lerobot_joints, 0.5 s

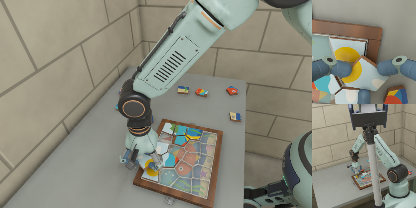R joints -16 37 96 -4 40 42, 493 149 49, 0 0 -100, 92 -40 0, 39, tips 0 -26 132, 25 14 133, -24 14 133. Torso joints 276. Base. Camera 315 467 580, 29 -71 -64, -94 -33 -5
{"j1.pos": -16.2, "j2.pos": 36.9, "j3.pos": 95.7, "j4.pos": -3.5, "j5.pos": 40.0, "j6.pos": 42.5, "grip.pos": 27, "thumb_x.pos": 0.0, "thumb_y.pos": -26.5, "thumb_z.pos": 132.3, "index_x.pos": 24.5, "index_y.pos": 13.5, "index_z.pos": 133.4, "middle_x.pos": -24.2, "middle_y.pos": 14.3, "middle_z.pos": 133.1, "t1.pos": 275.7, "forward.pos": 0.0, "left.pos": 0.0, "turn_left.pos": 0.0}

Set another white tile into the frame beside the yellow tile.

{"j1.pos": -14.9, "j2.pos": 35.0, "j3.pos": 100.5, "j4.pos": -3.3, "j5.pos": 37.0, "j6.pos": 85.2, "grip.pos": 17, "thumb_x.pos": 0.0, "thumb_y.pos": -22.3, "thumb_z.pos": 130.4, "index_x.pos": 13.5, "index_y.pos": 11.5, "index_z.pos": 128.4, "middle_x.pos": -15.4, "middle_y.pos": 10.6, "middle_z.pos": 129.0, "t1.pos": 275.7, "forward.pos": 0.0, "left.pos": -0.1, "turn_left.pos": 0.0}
